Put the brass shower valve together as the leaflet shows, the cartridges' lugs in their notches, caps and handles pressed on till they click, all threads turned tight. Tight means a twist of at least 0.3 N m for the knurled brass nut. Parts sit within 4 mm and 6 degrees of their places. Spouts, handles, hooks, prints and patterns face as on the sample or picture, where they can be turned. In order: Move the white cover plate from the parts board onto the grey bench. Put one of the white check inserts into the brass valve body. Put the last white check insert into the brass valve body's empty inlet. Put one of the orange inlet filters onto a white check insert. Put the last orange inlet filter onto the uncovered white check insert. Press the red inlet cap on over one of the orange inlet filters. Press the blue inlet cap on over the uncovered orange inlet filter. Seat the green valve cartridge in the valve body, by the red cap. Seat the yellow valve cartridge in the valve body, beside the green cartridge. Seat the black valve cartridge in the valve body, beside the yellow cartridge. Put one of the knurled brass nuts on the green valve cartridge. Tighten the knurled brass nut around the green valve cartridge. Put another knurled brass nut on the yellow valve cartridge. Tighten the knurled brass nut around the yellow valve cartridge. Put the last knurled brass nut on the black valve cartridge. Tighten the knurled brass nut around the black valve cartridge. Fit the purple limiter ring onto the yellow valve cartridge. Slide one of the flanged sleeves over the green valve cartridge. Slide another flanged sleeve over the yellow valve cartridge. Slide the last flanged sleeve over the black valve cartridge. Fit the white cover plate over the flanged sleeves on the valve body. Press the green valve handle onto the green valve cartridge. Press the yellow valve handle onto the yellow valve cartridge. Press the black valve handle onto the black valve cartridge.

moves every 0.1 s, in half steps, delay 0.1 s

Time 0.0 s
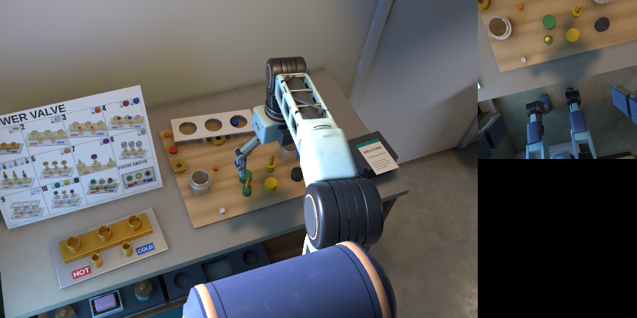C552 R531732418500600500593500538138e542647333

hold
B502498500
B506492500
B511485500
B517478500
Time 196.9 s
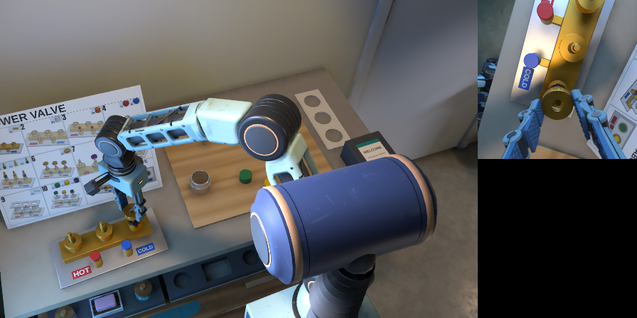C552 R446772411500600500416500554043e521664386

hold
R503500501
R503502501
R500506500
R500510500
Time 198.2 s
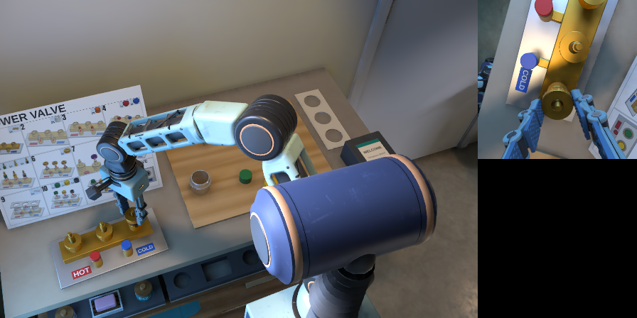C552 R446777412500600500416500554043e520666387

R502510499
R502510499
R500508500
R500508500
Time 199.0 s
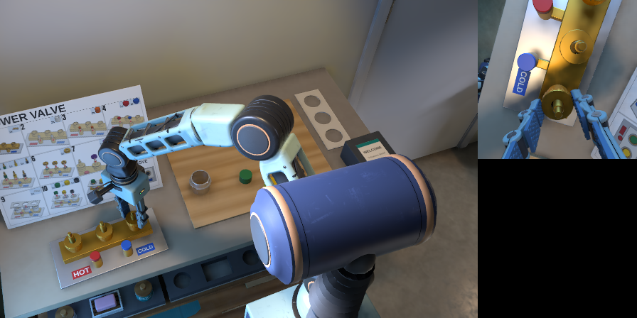C552 R446781412500600500416500555043e518667388

R500508500
R500508500
R500500500
hold
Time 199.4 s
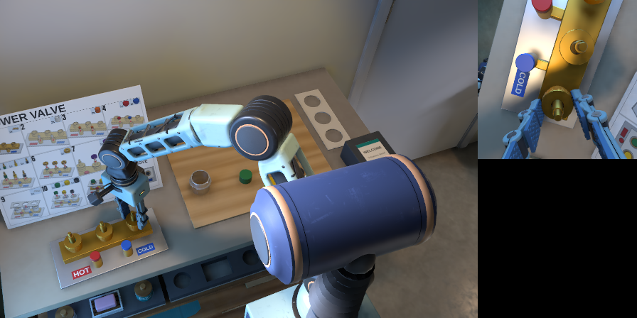C552 R446782412500600501416500554043e518667389

hold
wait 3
R500500500500508500500
R500500500500546500500
R500500500500588500500
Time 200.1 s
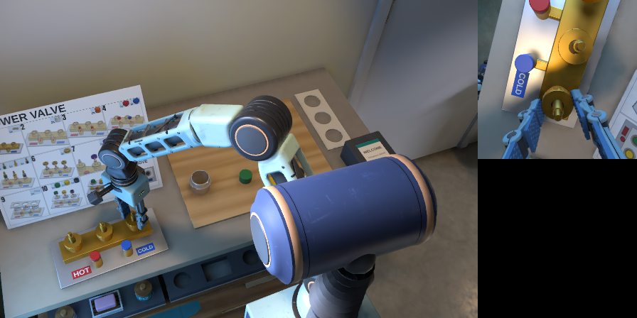C552 R446783412500600500420500560043e518667388

R500500500500606500500
R500500500500610500500
R502500499500610500500
R503500501500610500500
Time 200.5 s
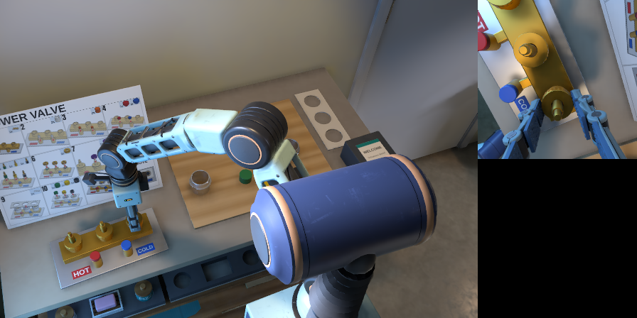C552 R446783412500600500486500599043e515666383

R503500501501610502500
R503500501501610502500
R501500502500608500500
R501500502500610500500
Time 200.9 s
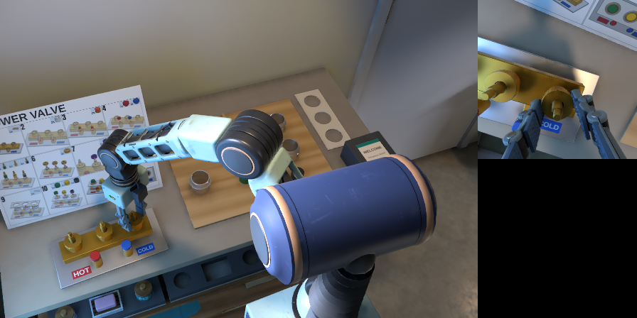C552 R446783411500600501563500578043e513666378

R501500502500612500500
R503502501500612500500
R503502501501610502500
R503502501501610502500
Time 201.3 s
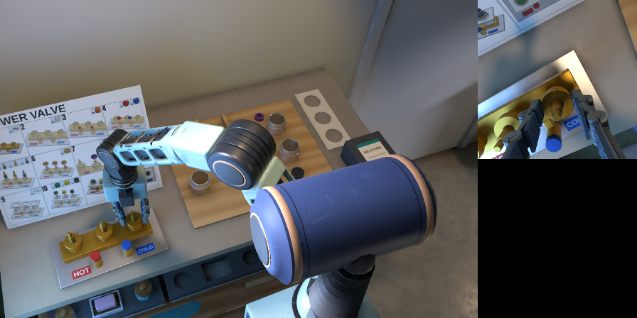C552 R446783411500600501600500506043e509666372

R503502501501610502500
R503502501501610502500
R503502501503610501500
R503502501503612501500
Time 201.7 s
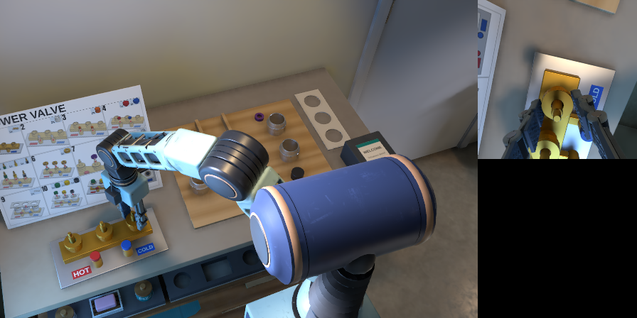C552 R446783411500600500572500431043e506667367

R503502501503612501500
R503502501503602501510
R503502501503566501509
hold
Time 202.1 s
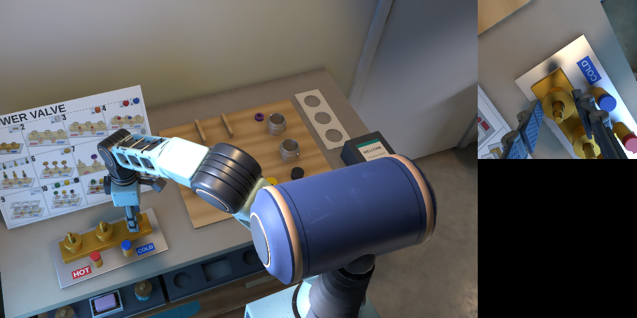C552 R446783412500600500504500400051e503668361

hold
R498500501500492500500
R500500500500454500500
R500500500502412499500
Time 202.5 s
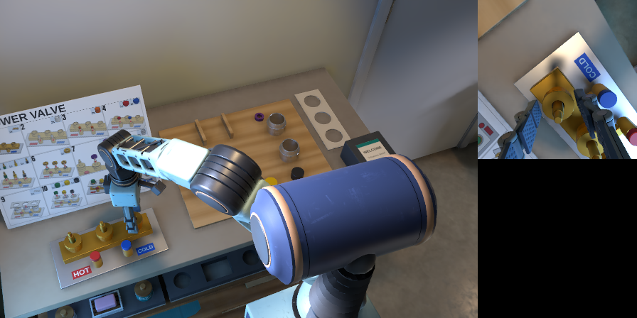C552 R446783412500600500506500400052e503668361

R500500500500394500500
R498500501499390498500
R500500500499392498500
R500500500500392500500
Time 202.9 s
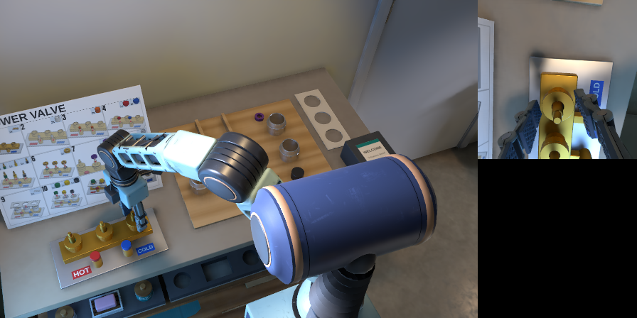C552 R446783412500600501575500434052e506667366

R500498500500392500500
R500498500500388500500
R500500500500390500500e510498520
R500500500499390498500
